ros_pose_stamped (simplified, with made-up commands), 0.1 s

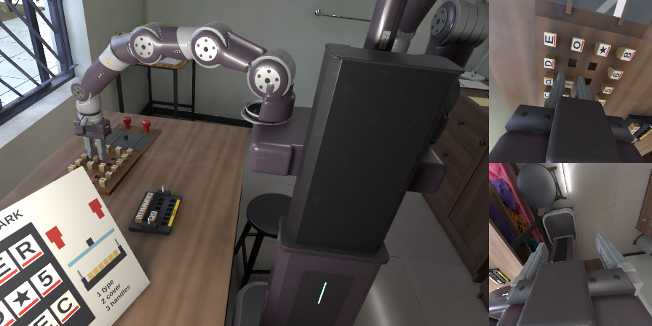R 307 -167 279, 0 0 -100, 0 -100 0, 94. L 159 713 44, 0 0 -100, -9 -100 0, 26. Base. Camera -739 223 661, 84 1 -54, 8 -99 10
right_pose: {position: {x: 0.3065, y: -0.1667, z: 0.2792}, orientation: {x: 1.000, y: 0.000, z: 0.000, w: 0.000}}
right_gripper: {position: 0.0940}
left_pose: {position: {x: 0.1595, y: 0.7131, z: 0.0437}, orientation: {x: 0.999, y: -0.043, z: 0.001, w: 0.002}}
left_gripper: {position: 0.0263}
base: {forward: 0.0000, left: 0.0000, turn_left: 0.000}

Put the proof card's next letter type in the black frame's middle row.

right_pose: {position: {x: 0.3064, y: -0.1669, z: 0.2791}, orientation: {x: 1.000, y: 0.000, z: 0.000, w: 0.001}}
left_pose: {position: {x: 0.1601, y: 0.7131, z: 0.0394}, orientation: {x: 0.999, y: -0.043, z: 0.001, w: 0.001}}
base: {forward: 0.0000, left: 0.0002, turn_left: 0.000}
